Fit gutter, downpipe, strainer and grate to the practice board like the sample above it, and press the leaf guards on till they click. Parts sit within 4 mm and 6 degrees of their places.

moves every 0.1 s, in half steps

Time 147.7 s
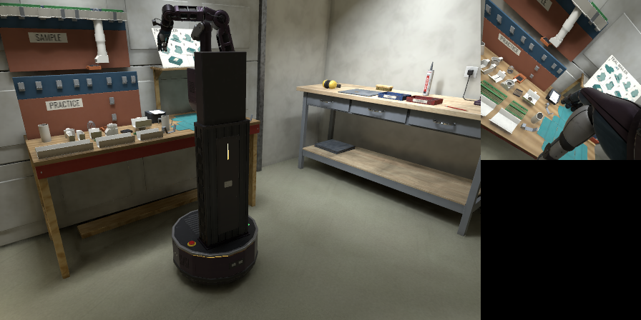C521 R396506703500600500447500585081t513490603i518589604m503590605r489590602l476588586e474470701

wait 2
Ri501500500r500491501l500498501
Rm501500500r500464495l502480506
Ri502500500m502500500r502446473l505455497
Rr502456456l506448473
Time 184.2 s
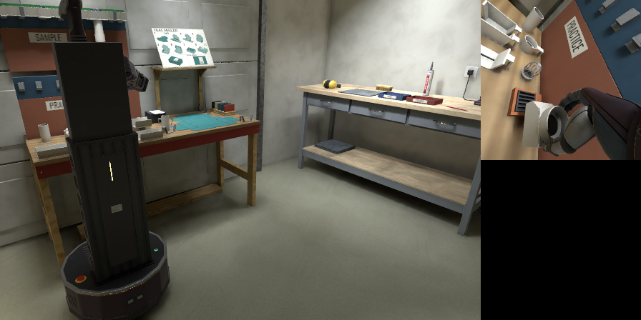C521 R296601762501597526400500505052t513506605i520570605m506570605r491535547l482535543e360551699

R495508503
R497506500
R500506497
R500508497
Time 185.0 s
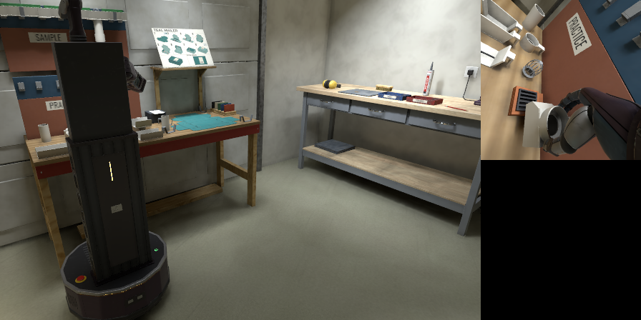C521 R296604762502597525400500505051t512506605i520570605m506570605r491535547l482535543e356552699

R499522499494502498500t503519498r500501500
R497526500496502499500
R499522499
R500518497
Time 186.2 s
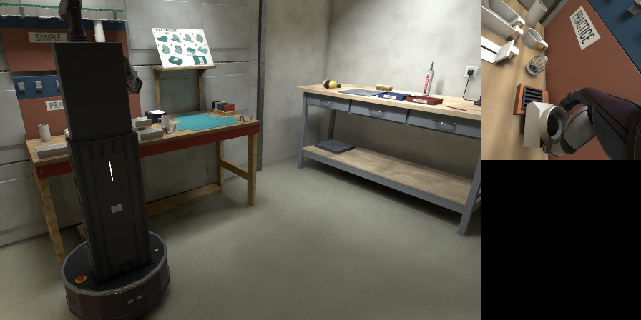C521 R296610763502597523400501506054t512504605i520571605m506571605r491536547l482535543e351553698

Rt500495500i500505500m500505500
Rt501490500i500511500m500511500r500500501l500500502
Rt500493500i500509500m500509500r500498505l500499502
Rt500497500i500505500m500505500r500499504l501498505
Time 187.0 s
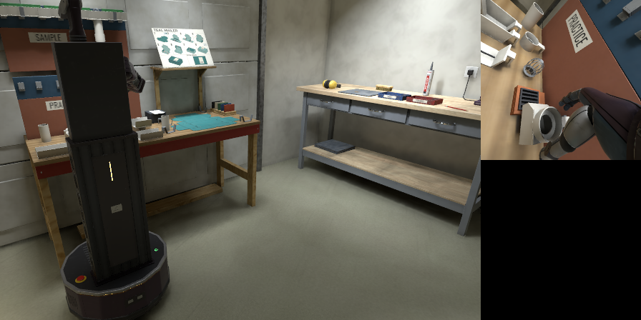C521 R297604763502597523400500508072t512497605i520582605m506582605r491534552l482533547e355552699

R576464490496514510500l501500501e613494502
R600478487495518512500r500500502l500500501
R605484487495520512500l500500501
R607486485495520512500l500500501
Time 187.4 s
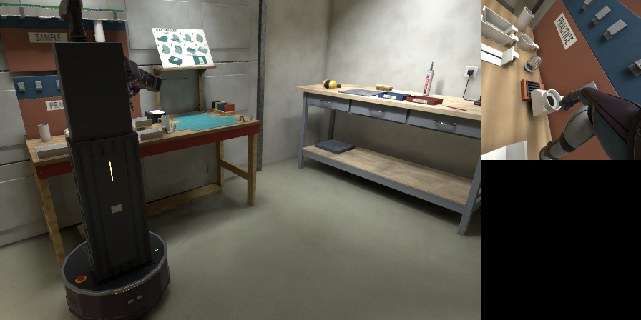C521 R318599761497598520403493521072t512497605i520582605m506582605r491534554l482533549e380551698

R605486487497520513500r500500501l501500501
R607488488495520514500
R607488488494520513500
R607488488495520512500l500500501
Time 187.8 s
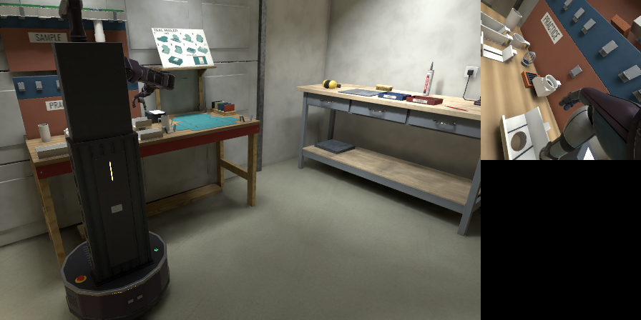C521 R338597759491598518407485534072t512497605i520582605m506582605r491534555l482533549e400548691

R605488487495520512500
R605488487495520512500
R604490488495520512500
R606492490495520512500
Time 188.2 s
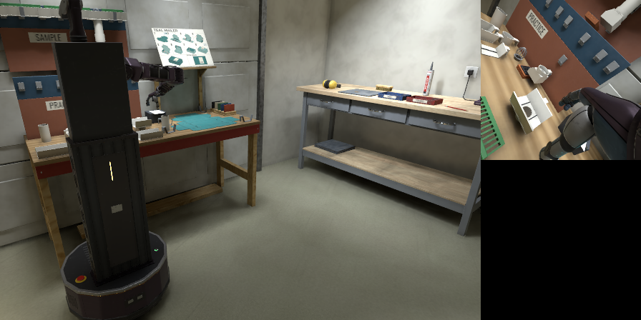C521 R363595757484597517416478549072t512497605i520582605m506582605r491534555l482533550e415539682

R600498490495518512500
R585516492496516510500
R562536496498514509500
R533540500
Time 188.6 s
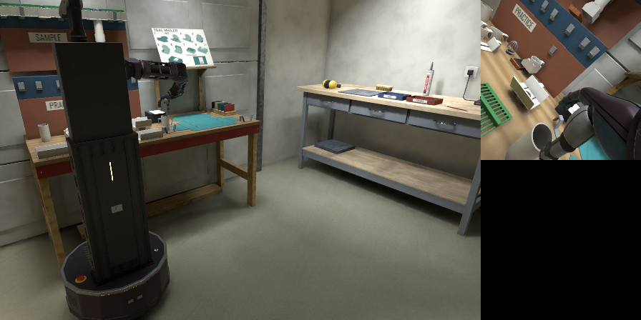C521 R379599756480596517423474559072t512497605i520582605m506582605r491534555l482533550e420534678

R508534500
R499518499
R499510499
hold
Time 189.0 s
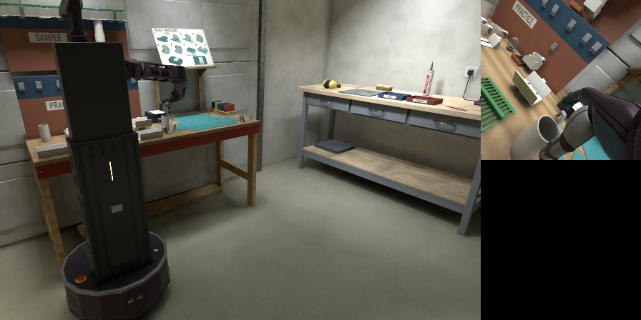C521 R380603756479596516423474559072t512497605i520582605m506582605r491534555l482533550e419538679

hold
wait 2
R497498497
R496498499
hold
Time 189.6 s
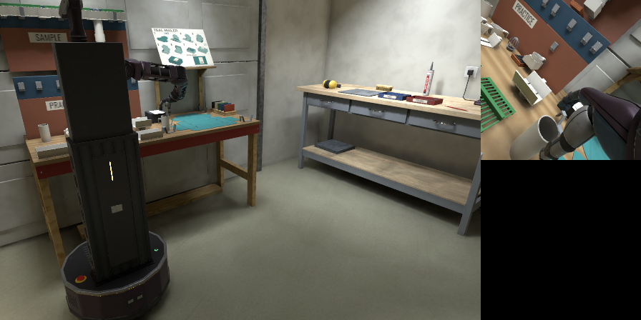C521 R379603756480596516423474559072t512497605i520582605m506582605r491534555l482533550e419538679

hold
hold
R496514499
R494528500
R496538502e486546501
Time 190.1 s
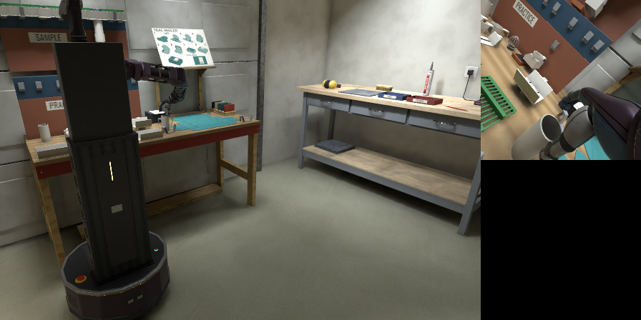C521 R379606756479596516423474559072t512497605i520582605m506582605r491534555l482533550e418541679

R496540502e483552498
R497536500
R497522500
R497510500
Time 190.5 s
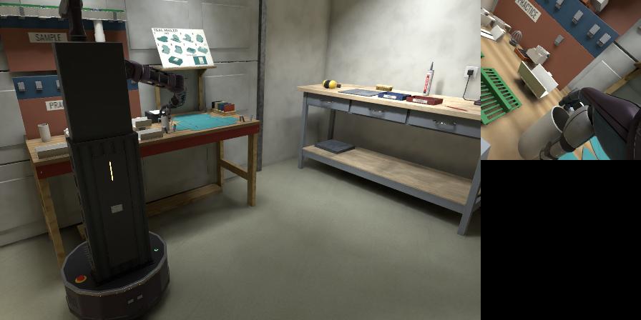C521 R379614757479597516423474559072t512497605i520582605m506582605r491534555l482533550e415549679

hold
hold
hold
Rt500504500i500495500m500495500
hold
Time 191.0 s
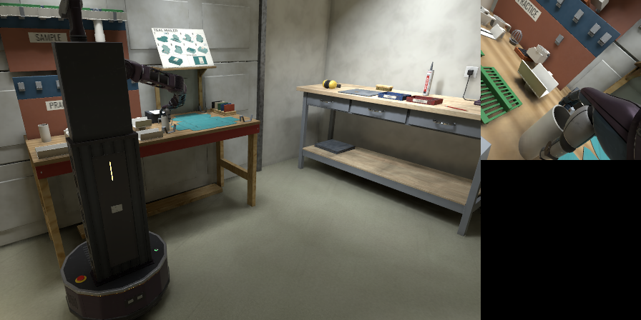C521 R378614757480597516423474559068t513499605i520579605m506579605r491534555l482533550e415550679

Ri500495500m500495500
Rt500503500i500495500m500495500
Rt500503500i500495500m500495500
Rt500503500i500495500m500495500
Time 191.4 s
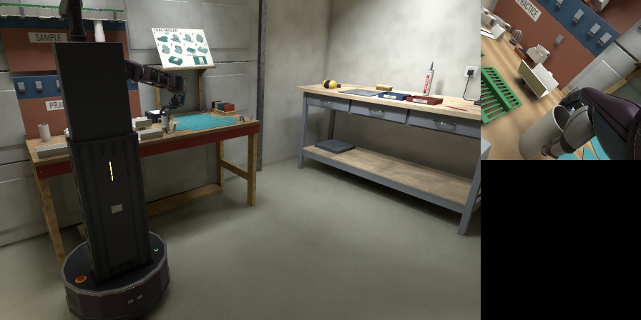C521 R378614757480597516423474559058t513503605i520573605m506573605r491534555l482533550e415550679

Rt500503500i500495500m500495500
Rt500503500i500495500m500495500
Rt500503500i500495500m500495500
Rt500503500i500495500m500495500
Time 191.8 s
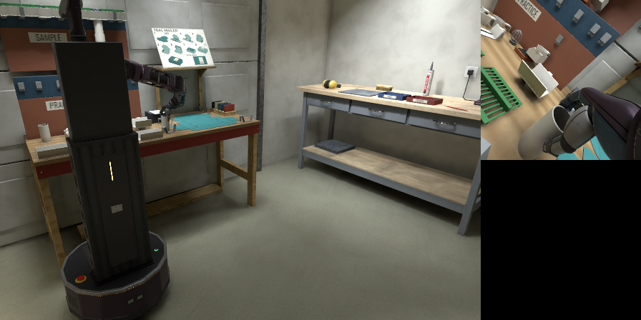C521 R378614757480597516423474559049t513505605i520567605m506567605r491534555l482533550e415550679

Rt500503500i500495500m500495500
Rt500499500i500499500m500499500
Rt500507500i499497500m500498500l500500499
Rt501515499i499495499m500495498r500500497l500500498
Rt501520498i499492499m500492498l501500498
Rt501518498l501500498
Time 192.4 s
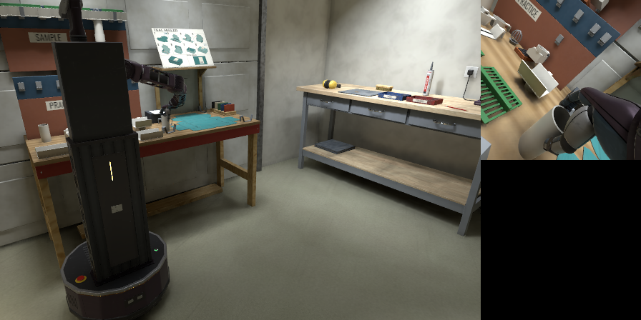C521 R379614757480597516423474559045t513508605i520565605m506566605r492534553l482533548e415550679

R500488497t501519498i499489499m499490498r500500498l501501498
R500468497r500500498
R491444495r500500498l500500498
R481424488i499490498m500491498r500500498l500500498
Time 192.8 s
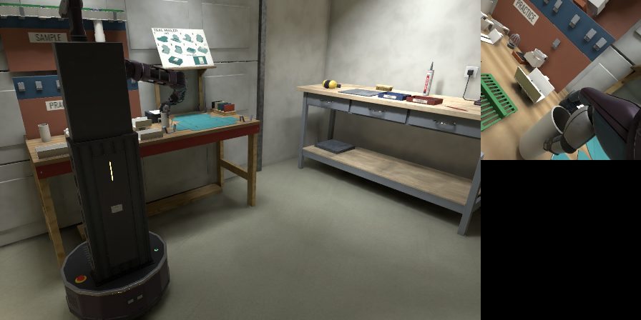C521 R378606756480596517423474559045t513507605i520564606m505565605r492534551l482534546e417544678

R460418478501500501500
R436424470503500503500r500500498l500500498
R416440471503500505500
R405458480503500505500
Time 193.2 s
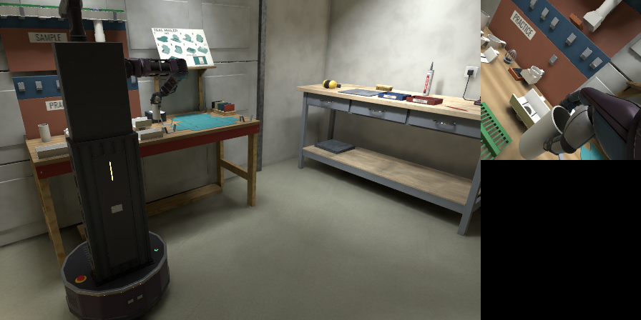C521 R366593751478596518424472559045t513507605i520564605m505564605r492534549l482534544e421529678

R398468492504498504500t500520497r500501499l500501499
R391474499504500504500
R387478504504500504500e464572522
R386480505504500504500e451576528
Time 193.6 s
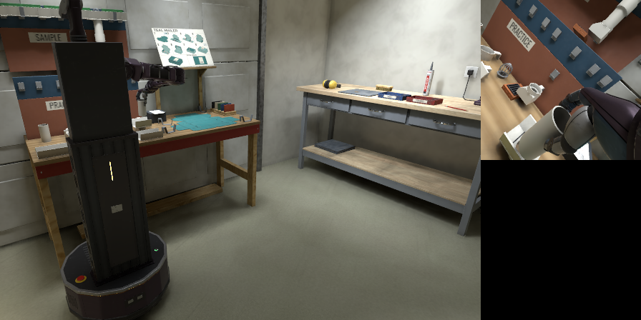C521 R341587751475595521424467557045t512507605i520564605m505565605r492535548l482535543e416539681

R387482507506502502500r500501499e439574529
R386482508506502502500
R390484509504500504500
R392488511504500504500
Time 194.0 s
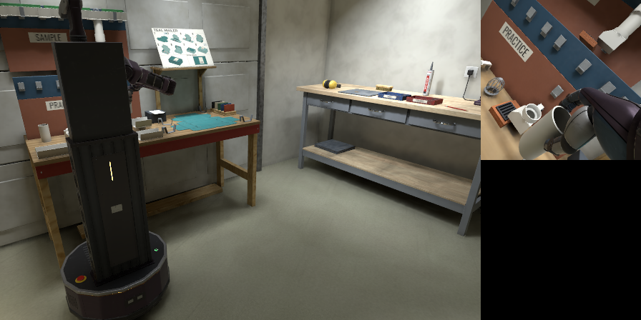C521 R321584753473593523426465557045t512507605i520564605m505565605r492536547l482535543e401554687

R399492514506500502500
R409498524506500502500
R427504528
R452510527
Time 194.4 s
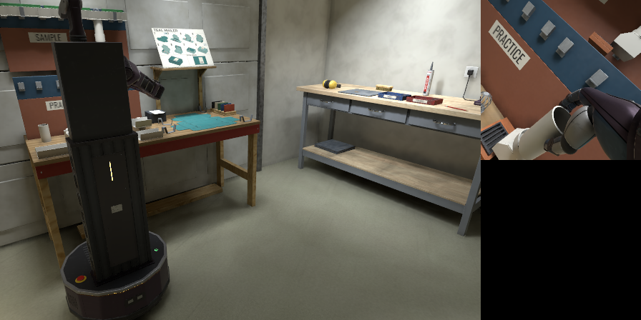C521 R300584758472592526426462555045t512507605i520564605m505565605r492536547l482535543e383560693

R476510521
R489506512t502520498
R496502504
hold
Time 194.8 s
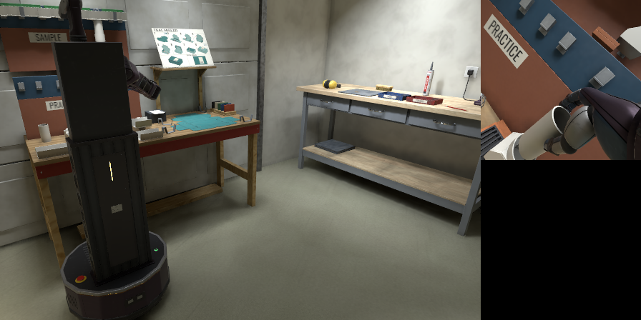C521 R297585761472592526426462555045t512507605i520564605m505564605r492536547l482535543e377561694

hold
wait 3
R501498496
hold
hold
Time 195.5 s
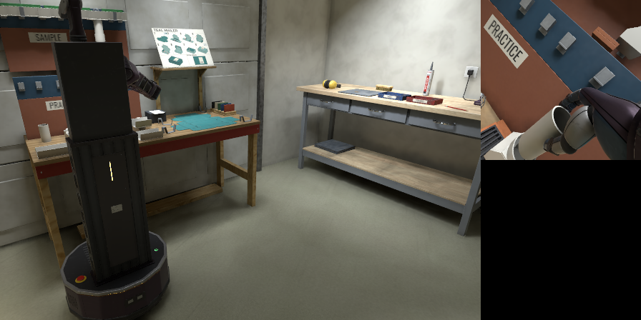C521 R298585761472592526426461555045t512507605i520564605m505564605r492536547l482535543e378561694

hold
R500504497503500500500
R500510497
R498510496
R498508496501502499500
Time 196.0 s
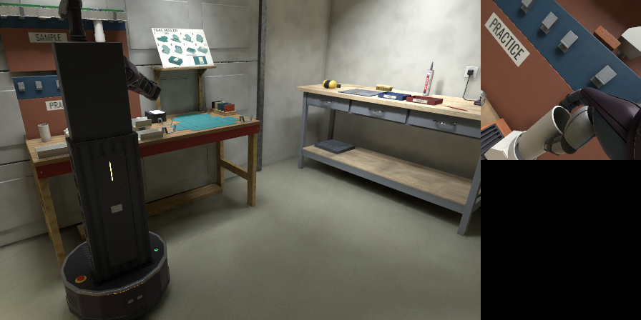C521 R298587761472592527426461555045t512507605i520564605m505564605r492536547l482535543e378562693

R500504494500502497500
R501502496496500496500
R496504504488500492500
R488506513482500487500
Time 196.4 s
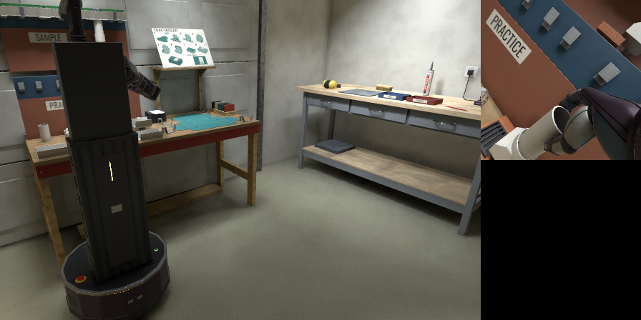C521 R298588761475594524425465557045t512507605i520564605m505564605r492536547l482535543e376561694

R487508512485500490500
R492508506493500493500
R497512500
R499514499
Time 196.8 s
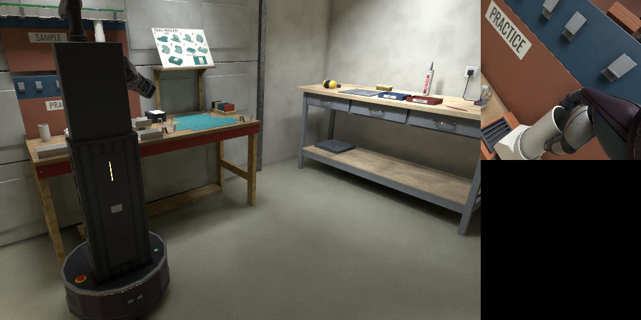C521 R296591763480597517424474559045t512507605i520564605m505564605r492536547l482535543e370559696

R500510497501500501500
hold
hold
hold
Rt501510499i499495499m500496499
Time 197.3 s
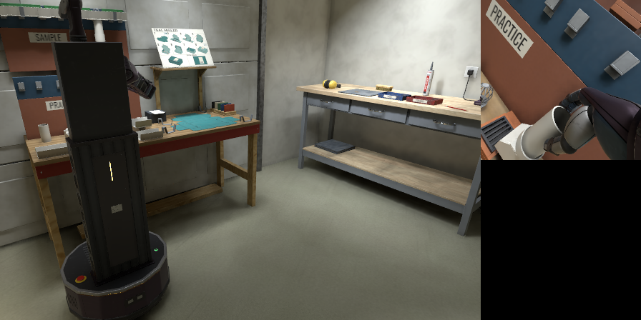C521 R296592763480596517424473559045t512507605i520564605m505564605r492536547l482535543e370560695

R499496499t500499500i500499500m500499500
Rt500498500i500502500m500502500
Rt500497500i500504500m500504500
Rt500491500i500515500m500514500r500500501l500500501
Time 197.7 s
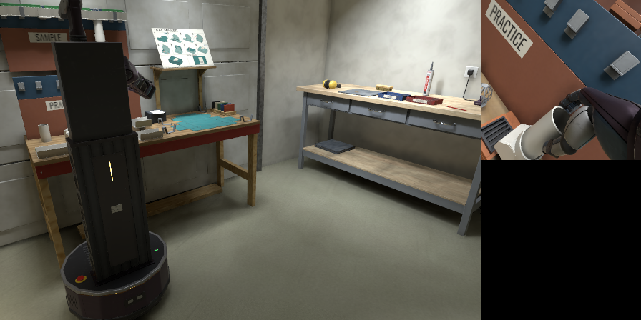C521 R296592763480596517424473559051t512504605i520567605m505567605r492536547l482535543e370560695

Rr500499504l500499503
Rt500497500i500509500r500499503
Rt500502500r500499505l501499504
R501494496t500501500i500503500m500504500l500500503
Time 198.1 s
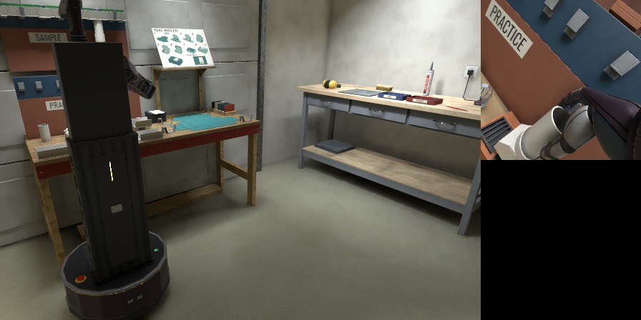C521 R296592763480596517424473559068t512499605i520579606m505579605r492535552l482533547e370560695

R502472494t500499500r500500503
R501452487501498499500
R492460461504492490500r500500502l500500501
R483486434506484481500r500499502l501499502
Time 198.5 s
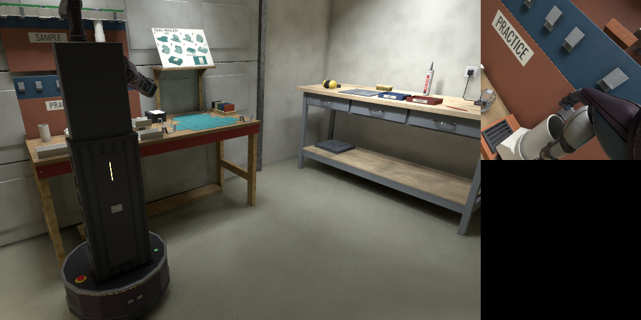C521 R295585758484597519420476555072t512497605i520582606m505582605r492535554l482534549e372558696

R477514415506478476500
R474530409506476473500
R473538407507474471500
R475538411507474471500
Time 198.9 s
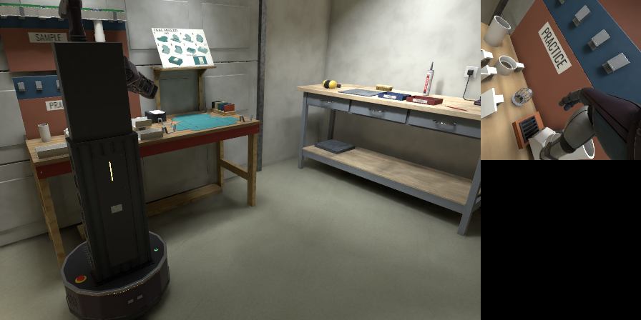C521 R291592740499597522409490539072t512497605i520582606m505582605r492534556l482533550e373560695

R477532423506478476500
R481524440503484481500
R491514465501492490500
hold
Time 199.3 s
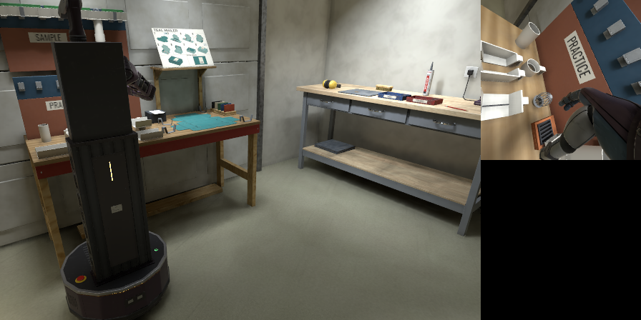C521 R288596730508596525405500531072t512497605i520582606m505582605r492534556l482533550e371562694

hold
hold
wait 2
R497498497
R497500497
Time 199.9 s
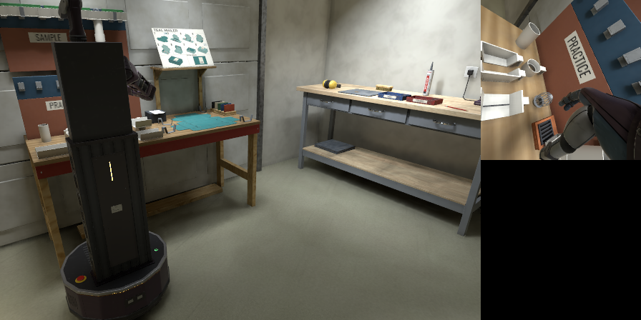C521 R288596730508597525405500531072t512497605i520582606m505582605r492534556l482533550e371562694

hold
hold
hold
B500501505
B500502518
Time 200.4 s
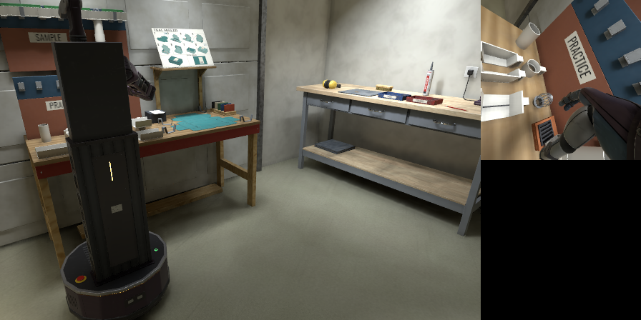C521 R287596729508597525405500530072t512497605i520582606m505582605r492534556l482533550e370562694

B501504535
B501506551
B501507559
B501507560
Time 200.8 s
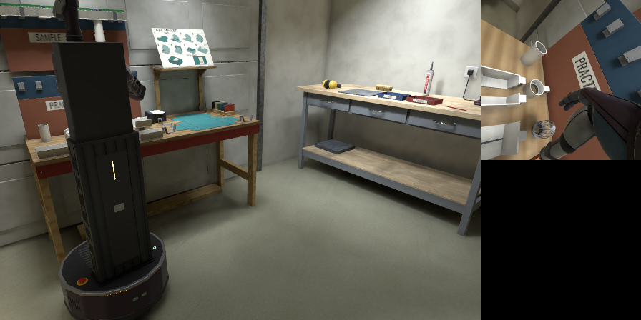C521 R266596719504597525401500517072t512497605i520582606m505582605r492534556l482533550e353562696

B501506553
R501498499 B501504540
B501502523
hold
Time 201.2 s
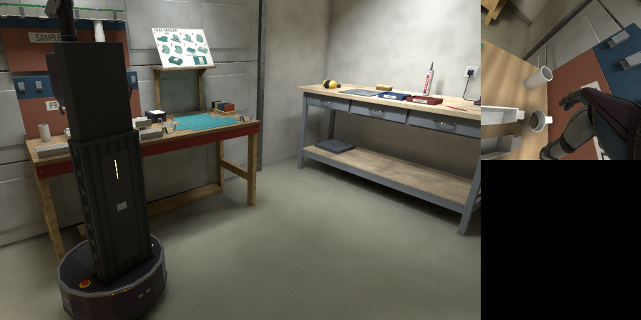C521 R249596709501597526400500505072t512497605i520582606m505582605r492534556l482533550e338562696

hold
hold
hold
hold
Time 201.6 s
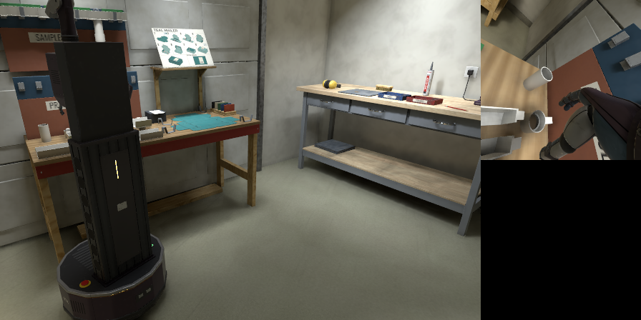C521 R249596708501597526400500504072t512497605i520582606m505582605r492534556l482533550e338562696

hold
hold
R489516506
R475536516
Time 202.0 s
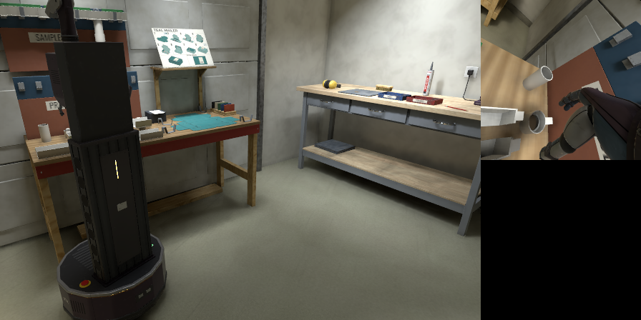C521 R247599710501597526400500504072t512497605i520582606m505582605r492534556l482533550e337562695

R466554520
R463564523
R471564517
R482556511
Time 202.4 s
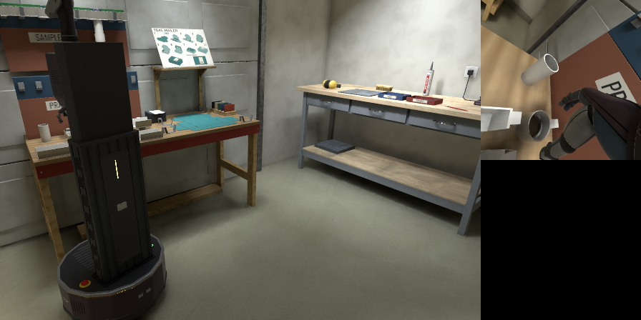C521 R241612714501597525400500504072t512497605i520582606m505582605r492534556l482533550e329566692

R492540503
R497526500
R500514497
R501506499
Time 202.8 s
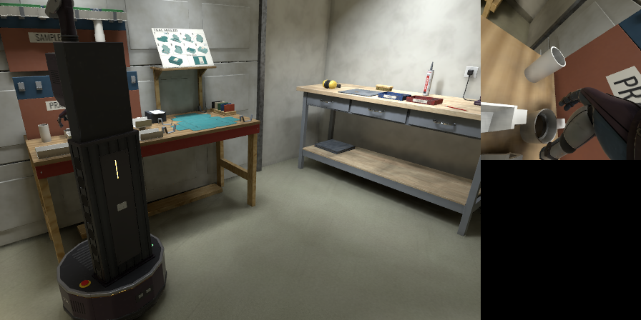C521 R240617714501597526400500504072t512497605i520582606m505582605r492534556l482533550e327568690

hold
hold
hold
R500510497
R500522497500502500500
